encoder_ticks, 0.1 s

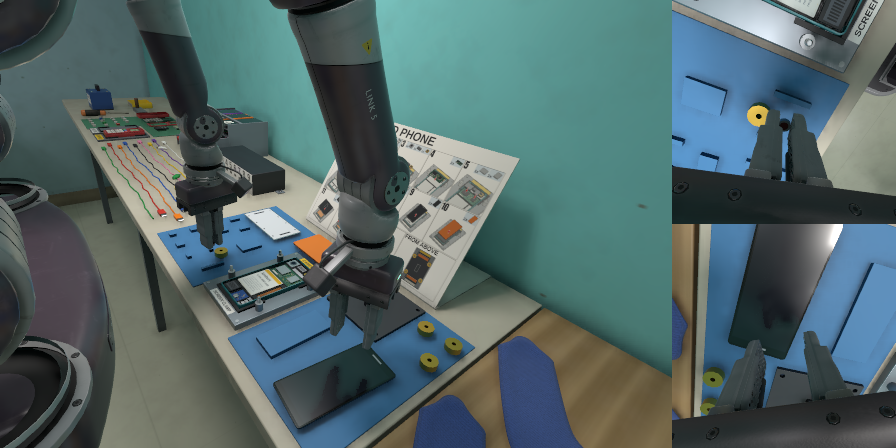R joints -2 21 31 102 0 26 -23, 414 -175 64, 0 0 -100, -42 91 0, 38. L joints -4 15 32 117 -2 16 106, 350 171 58, 1 1 -100, -98 -19 -1, 11. Torso joints 677. Base. Camera 137 -439 421, 58 67 -46, 78 -62 8
2022,2287,2401,3207,2048,2344,1791,38,2005,2218,2415,3378,2030,2225,3254,11,677,0,0,2048

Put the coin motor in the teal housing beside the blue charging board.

2022,2287,2401,3207,2050,2343,1790,38,1885,2226,2408,3364,2050,2238,3310,9,677,0,0,2048
